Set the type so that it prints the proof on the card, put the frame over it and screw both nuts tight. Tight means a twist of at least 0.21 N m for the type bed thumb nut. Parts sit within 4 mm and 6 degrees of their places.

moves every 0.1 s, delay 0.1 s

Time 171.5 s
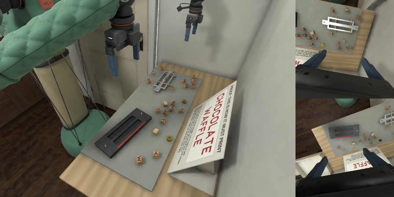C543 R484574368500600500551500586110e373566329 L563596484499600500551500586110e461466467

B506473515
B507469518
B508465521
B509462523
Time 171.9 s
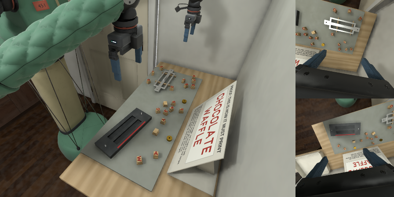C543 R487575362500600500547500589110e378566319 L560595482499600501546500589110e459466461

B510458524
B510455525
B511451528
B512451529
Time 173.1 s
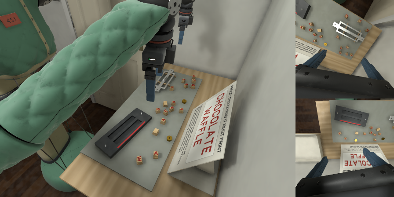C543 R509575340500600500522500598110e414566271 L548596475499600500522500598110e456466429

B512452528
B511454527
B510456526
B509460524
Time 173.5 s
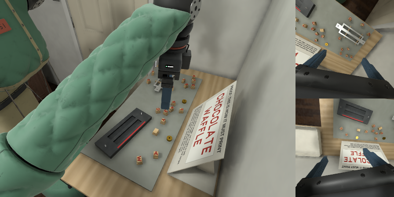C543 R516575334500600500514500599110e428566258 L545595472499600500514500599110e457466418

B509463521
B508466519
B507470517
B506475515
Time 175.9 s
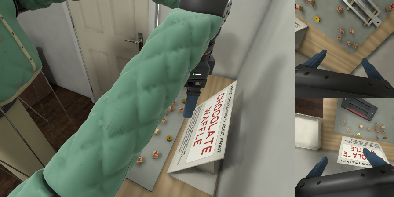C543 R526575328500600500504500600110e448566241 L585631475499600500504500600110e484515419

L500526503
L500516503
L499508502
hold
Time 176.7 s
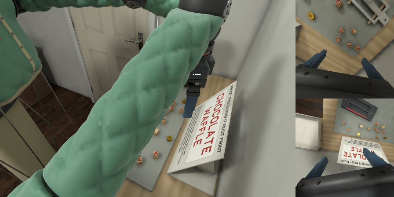C543 R526575328500600500504500600110e448566241 L585641475500600500504500600110e485525420

hold
hold
hold
L498497501
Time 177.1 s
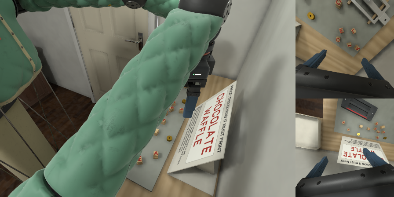C543 R527575328500600500504500600110e448566241 L585641475500600500504500600110e485525420

L497496501
hold
hold
L499499502
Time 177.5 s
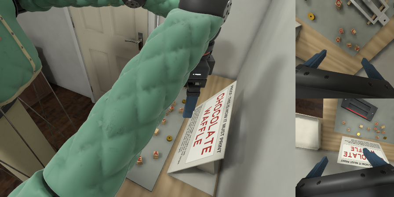C543 R526575328500600500504500600110e448566241 L584641475500600500504500600110e485525419

hold
hold
Le502529499
Le501540492
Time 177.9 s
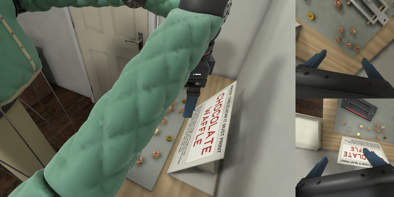C543 R527575328500600500504500600110e448566241 L585641475500600500504500600110e485525420

Le500543490
Re504501505 Le499542494
Le498543496
Le498544499
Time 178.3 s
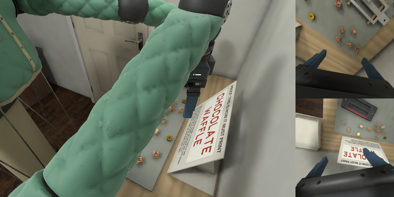C543 R527575328500600500504500600110e448566241 L585641475500600500504500600110e484537412

Le497543501
Le497543504
Le497540506
Le497541509
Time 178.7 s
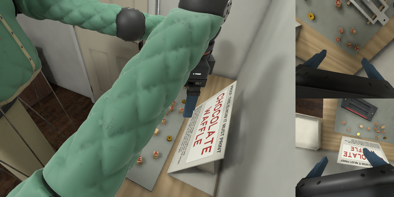C543 R527574328500600500504500600110e448566241 L585640475500600500504500600110e481551407

Le497541512
Le496540514
Le496539516
Le496537518
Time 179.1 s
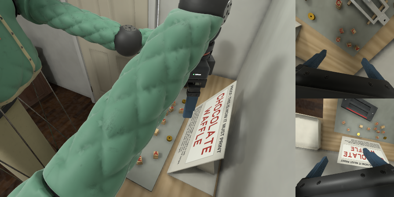C543 R527575328500600500504500600110e448566241 L585641475500600500504500600110e479566406

Le496536521
Le496534523
Le496531524
Le496530526
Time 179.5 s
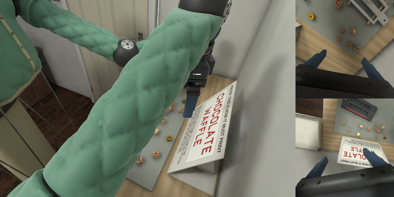C543 R527575328500600500504500600110e448566241 L585641475500600500504500600110e475581409

Le496529528
Le497526529
Le497524531
Le497522533
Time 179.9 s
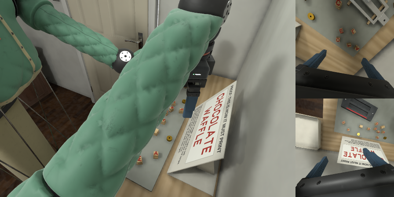C543 R526575328500600500504500600110e448566241 L584641475500600501504499600110e472594415

Le497520533
Le498517534
Le498515536
Le498512537
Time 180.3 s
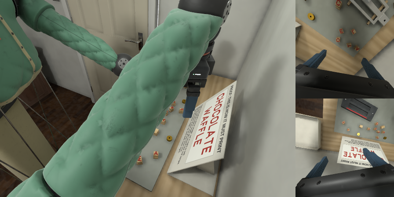C543 R527575328500600500504500600110e448566241 L584641475500600501504499600110e468605425

Le499510537
Le499508537
Le500505537
Le502500528
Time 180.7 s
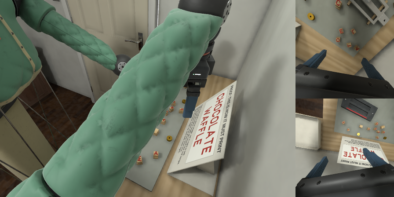C543 R526575328500600500504500600110e448566241 L584641475500600501504499600110e465613438

hold
hold
hold
hold
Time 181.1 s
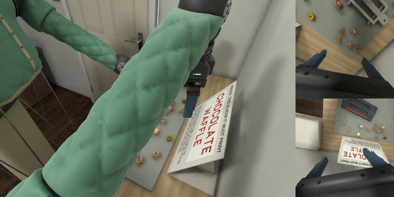C543 R527575328500600500504500600110e448566241 L584641475500600500504500600110e464616445

L500496502500500499500
L502492504500499498500e507490509
L504486507501499497500e507490514
L506481510501499495500e508489517
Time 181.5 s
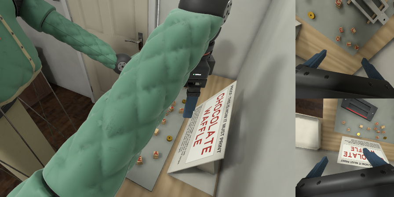C543 R527575328500600500504500600110e448566241 L585639476502600501503499600110e464616445

L509476510501499494500e508489520
L510471510502498493500e508488523
L511467511502498492500e508487526
L511464510502499491500e507486528
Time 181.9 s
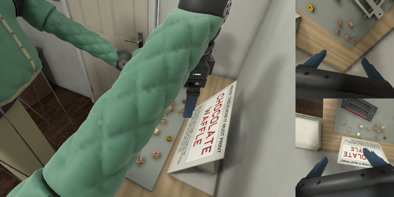C543 R527575328500600500504500600110e448566241 L590628479511599504501496600110e465615453

L511463509502500491500e507486531
L510462506502500491500e506485533
L509461503502500490500e505484535
L506464499501501491500e503484536
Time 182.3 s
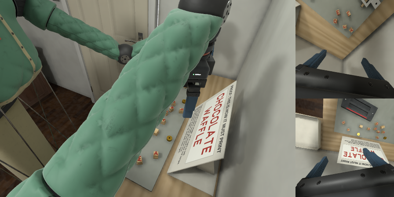C543 R527575328500600500504500600110e448566241 L595613482524597508500492600110e466612466

L503468496501502492500e502484537
L501473493500503493500e501483538
L498479490500503494500e500482538
L493487488500503496500e499482537
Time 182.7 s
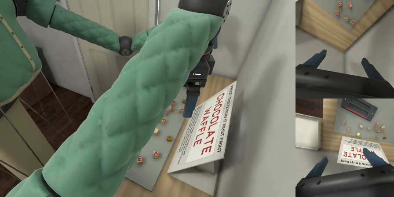C543 R526575328500600500504500600110e448566241 L596601479535593509502490600110e465608483

L489494486499504498500e496482537
L485502486498504500500e495482536
L481511486498503502500e494482535
L477519488498503504500e492484534
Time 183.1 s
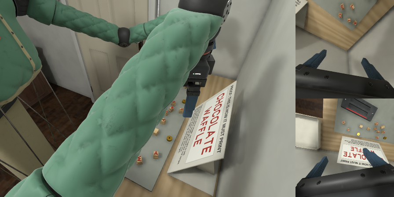C543 R526575329500600500504500600110e448566241 L592600473537593507506490599110e461602501

L473524490498503506500e491484532
L469528493498502507500e491485529
L467531496497501508500e490485527
L465534499497500509500e490486524
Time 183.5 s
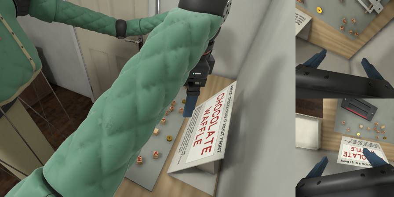C543 R527575329500600500504500600110e448566241 L580612469529596505510492599110e455596519

L464534501497499510500e491487521
L463534503498498510500e491490518
L464532505498498510500e492491515
L465529505498498509500e493492513
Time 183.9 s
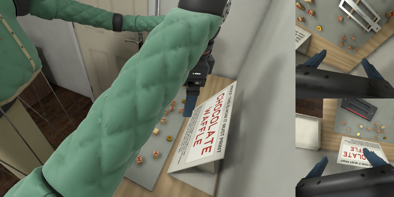C543 R526575329500600500504500600110e448566241 L567625470517599502509496600110e448590532

L470524506498498508500e495493510
L472521506499498507500e496495507
L477516505499498506500e498496504
L482511503499498505500e501498500
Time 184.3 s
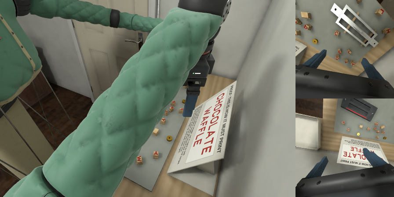C543 R527574329500600500504500600110e448566241 L553638473504600501505499600110e443586540

L488506502499499503500e504500497
L494502500
L497500499500500501500
hold
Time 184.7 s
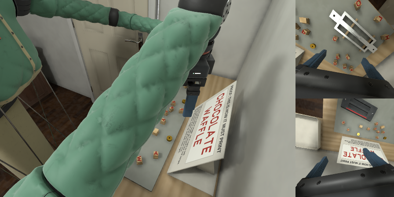C543 R527575329500600500504500600110e448566241 L549641474500600500504500600110e441585543

hold
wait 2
L499497498
L499497497
hold
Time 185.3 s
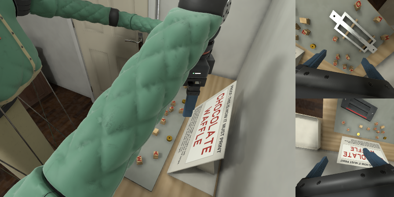C543 R527575329500600500504500600110e448566241 L549641474500600500504500600110e441585542

hold
hold
R498501503500502500460e505500506 L498500503500499500460
R497504509500505500460e506494505 L495503509500496500460
R496512524500512500460e510485507 L489509523500491499460
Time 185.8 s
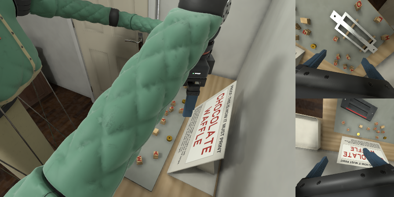C543 R527575329500600500504500600110e448566241 L549641474500600500504500600110e441585542

R494521540500519500460e515477511 L482515536500486499460
R492528553500525499460e521474519 L477520550500481500464
R491533561500530499473e525490530 L474524557500478500500
R491536564501532500500e527511540 L473525559500477500500
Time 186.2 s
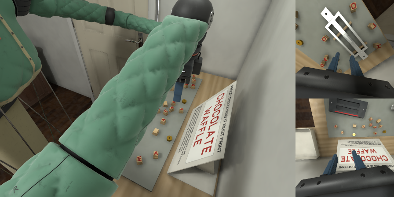C543 R525582342500600500526501597045e453556244 L544647485500600500488500599032e431585551

R491538564501531500500e526525546 L474525557500478500500
R491537562501531500500 L477522551500480500500
R491536561501532500500 L480516542500483500500
R491537562500532499500 L486510527501489500500
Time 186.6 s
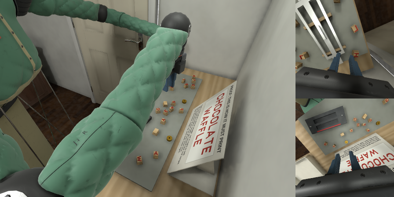C543 R521600373499600500571501570028e463563262 L532659513500600500453500588028e415584561

R490537561500531499500 L492504513501494500500
R491536556501528499500
R492537549501525500500 L499498499
R495537533500517500500
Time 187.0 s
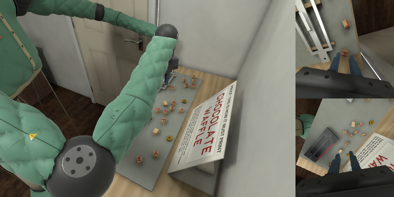C543 R519615396500600499593501536028e470575283 L528663522500600500443500582028e410583564

R496537518500509499500
R497536505501504499500
R498536500e494523509
R499536498
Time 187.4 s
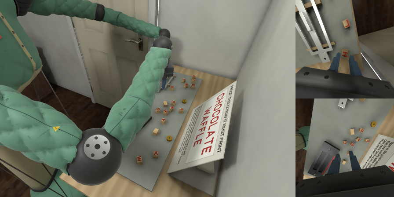C543 R517634410500600500599500515028e470584292 L528663521500600500443500582028e411583564

R499537500
R499537499
R499535499
R499532499
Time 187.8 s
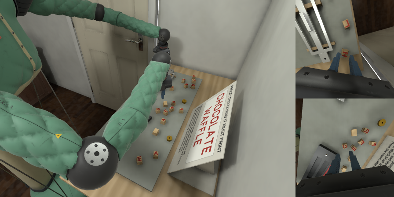C543 R517650410500600500599500515028e467592293 L528663521500600501443499582028e411583564

R499525500
R498516500
R499507499
hold
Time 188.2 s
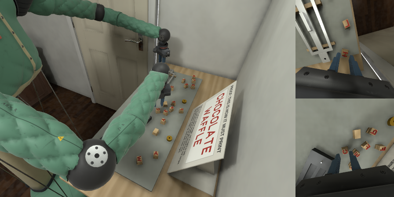C543 R517661410500600500599500515028e465597294 L528663521500600501443499582028e411583564

R499499498
hold
hold
hold
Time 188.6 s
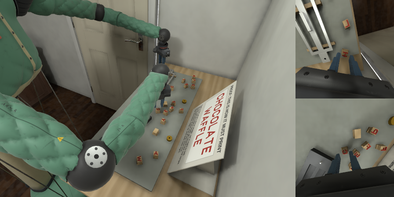C543 R517663410500600500599500515028e465597294 L528663521500600501443499582028e411583564

hold
hold
R498497498
R498496498
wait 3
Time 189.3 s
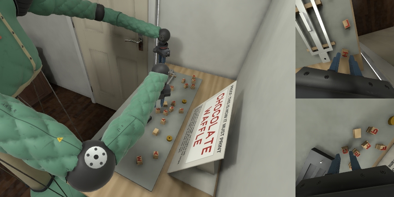C543 R517662409500600500599500515028e465597293 L528663521500600501443499582028e411583564

R499503499500499500500
R499508499500498500500
R499515499
R499520499
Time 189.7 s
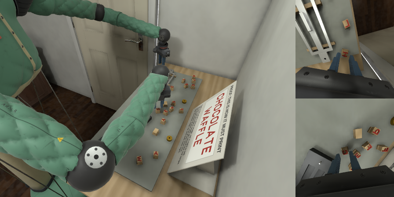C543 R517665409500600500599500516028e465597294 L528663521500600501443499582028e411583564

R499518499
R499512499500500500485
hold
hold
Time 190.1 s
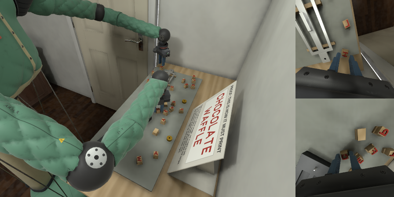C543 R517672409499600500599501516028e464600295 L528663521500600501443499582028e411583564

R499498499500500499500
hold
R499499499500500500493
R499499500500500500504
hold
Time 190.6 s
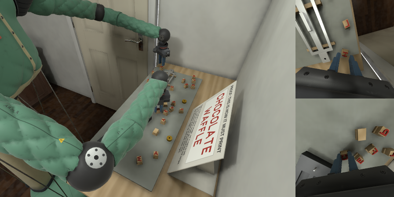C543 R517672409500600500599500516019e464600295 L528663521500600501443499582028e411583564

hold
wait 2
R499495499
R499490499
R499480499
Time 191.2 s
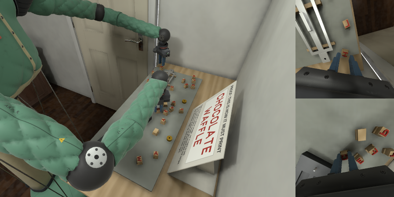C543 R517672409500600500599500516019e464600295 L528663521500600501443499582028e411583564

R497472498
R493470492500503501500
R486474485501506501500e497498487
R474484472501512502500e487507474
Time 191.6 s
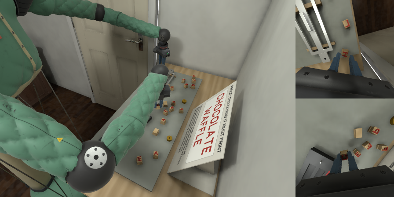C543 R516662408500600500599500515019e465596292 L528663521500600500443500582028e411583564

R463493462502517503500
R456497454502520504500
R454499452501521504500
R452500451501522504500
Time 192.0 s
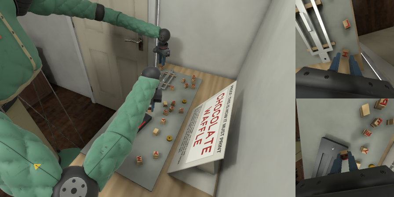C543 R502657394497600503600503492019e456600275 L528663521500600501443499582028e411583564

R453499453501522505500
R453500452501522505500
R454500452500522505500
R457502455500520505500
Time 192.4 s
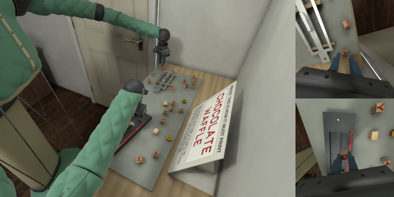C543 R482657374493600506592509461019e439603252 L528663521500600500443500582028e411583564

R463502463500516505500
R476505475500511503500
R488506487
R495504496500502501500
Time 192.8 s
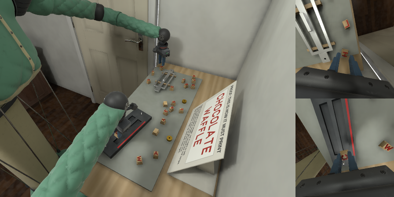C543 R467658358489599509579514440019e424603237 L528662521500600501443500582028e411583564

R499501500
hold
hold
hold
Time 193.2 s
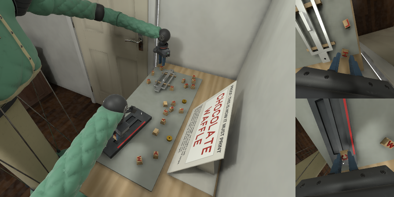C543 R466660357488599509577515439019e423603236 L528663521500600500443500582028e411583564

R498502499
R499506499
R499510500
R499512500
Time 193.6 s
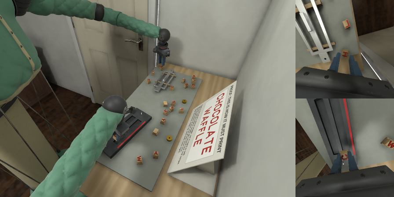C543 R466661357488599509578515439019e422603236 L528662521500600501443499582028e411583564

R499511499500500499500
R500508498
R501504497
R501501497500500499500
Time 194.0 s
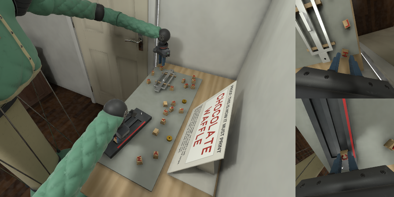C543 R466666357489599509578514439019e421605237 L528663521500600500443499582028e411583564

R500500497496500495500
R499502497493500491500
R498504498493500492500
R498506497495500494500
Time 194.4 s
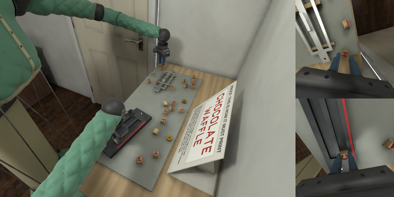C543 R466667357495600504578507438019e422605238 L528663521500600500443500582028e411583564

R498503498
hold
hold
hold
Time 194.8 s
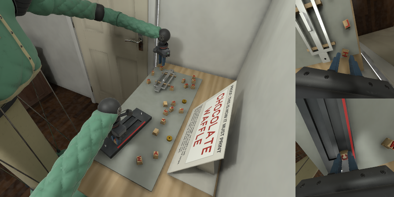C543 R466669357500600500579500438019e422606238 L528663521500600501443499582028e411583564

L499501500
L499506501499500499500
L499514500
L499519500
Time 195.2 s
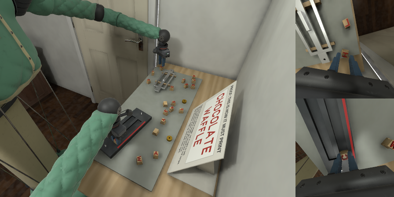C543 R466669357500600500579500438019e422606238 L528665522501600500443501582028e411584564

L499517499
R500499499500500500514 L499510499500501500485
R500499499500500500509
L499499499
